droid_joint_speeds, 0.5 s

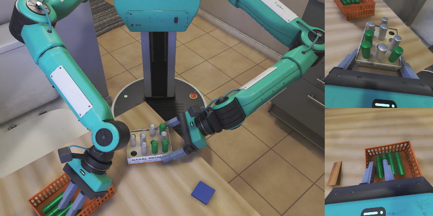R joints 99 12 -124 62 -119 72 105, 849 -207 48, 55 -53 -65, -69 -73 0, 22. L joints 74 39 -88 92 -58 36 -55, 641 24 24, 11 -85 -51, -99 -13 0, 97. Torso joints 492. Camera 1116 22 696, -68 0 -74, 0 100 0

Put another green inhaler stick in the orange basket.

[0.10, 0.04, 0.43, -0.06, 0.71, 0.31, -0.36, 0.79, 0.00, 0.00, 0.00, 0.00, 0.00, 0.00, 0.00, 0.16, 0.000]
